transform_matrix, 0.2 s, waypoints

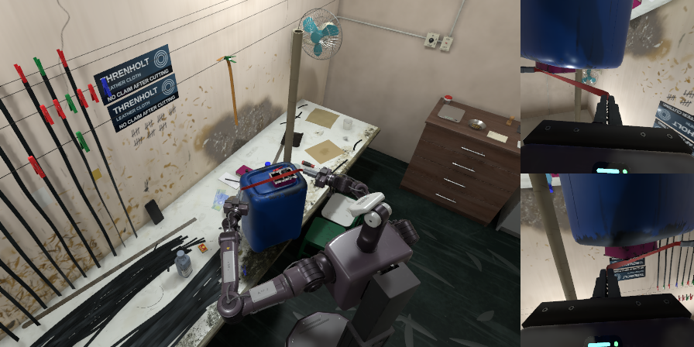R 608 -84 526, 82 57 -5, -57 82 3, 2. L 606 278 523, 82 -56 -4, 56 83 -4, 2. Base. Camera -425 662 1706, 65 -31 -69, -42 -91 1
right matrix: -0.060 -0.572 0.818 0.608 -0.010 0.820 0.572 -0.084 -0.998 0.026 -0.055 0.526; gripper: 0.002
left matrix: -0.056 0.563 0.825 0.606 -0.009 0.826 -0.564 0.278 -0.998 -0.039 -0.041 0.523; gripper: 0.002
base: 0.000 0.000 0.000

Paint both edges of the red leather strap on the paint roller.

right matrix: -0.073 -0.565 0.822 0.609 -0.005 0.824 0.566 -0.056 -0.997 0.037 -0.063 0.526; gripper: 0.000
left matrix: -0.052 0.557 0.829 0.607 -0.010 0.830 -0.558 0.309 -0.999 -0.037 -0.037 0.522; gripper: 0.000
